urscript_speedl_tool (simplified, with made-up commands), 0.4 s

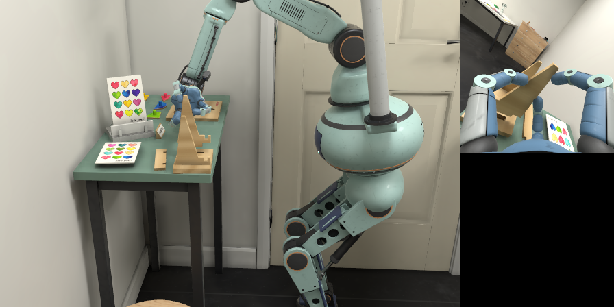R -124 448 1349, 1 -1 -100, -99 -15 -1, 43, tips 0 -25 134, 27 17 133, -28 18 133. Camera 586, 0 39 92, 100 1 0

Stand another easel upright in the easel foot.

speedl(in_tool([-0.006, -0.002, -0.001, 0.00, 0.00, 0.00]), a=5)
rq_move(204)
set_thumb([0.000, 0.000, 0.000])
set_index([0.000, 0.000, 0.000])
set_middle([0.000, 0.000, 0.000])
